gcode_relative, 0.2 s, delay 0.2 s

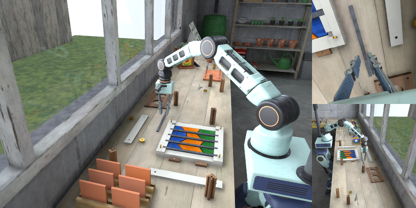R 526 -400 55, 0 0 -100, 100 1 0, 26. Base. Camera 246 835 708, 23 -87 -43, -96 -26 1

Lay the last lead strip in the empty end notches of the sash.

G91 G1 X-0.1 Y-0.1 Z-3.1
